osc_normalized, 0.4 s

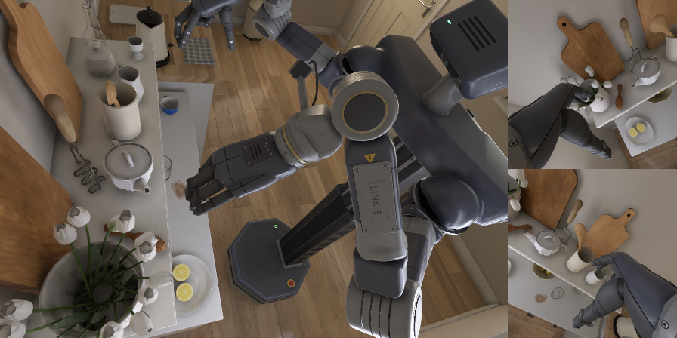R 514 -239 1532, 0 0 -100, 100 0 0, 96, tips 15 -12 123, 23 106 124, 6 106 125, -10 40 71, -21 38 66. L 530 136 1536, 0 0 -100, -100 0 0, 96, tips 15 12 123, 21 -106 124, 4 -106 125, -13 -107 122, -28 -104 102. Camera 637 333 1930, -32 -47 -82, -94 22 25

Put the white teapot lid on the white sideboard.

[0.042, 0.045, -0.042, -0.018, -0.021, 0.028, -0.68, 0.001, 0.069, 0.006, 0.001, -0.090, 0.007, 0.001, -0.076, 0.000, 0.000, 0.001, -0.026, 0.002, 0.003, -0.016, -0.027, 0.053, -0.009, -0.001, -0.010, 0.000, -1.00, 0.000, 0.000, 0.000, 0.000, 0.000, 0.000, 0.000, 0.000, 0.000, 0.000, 0.000, 0.000, 0.000, 0.000, 0.000]
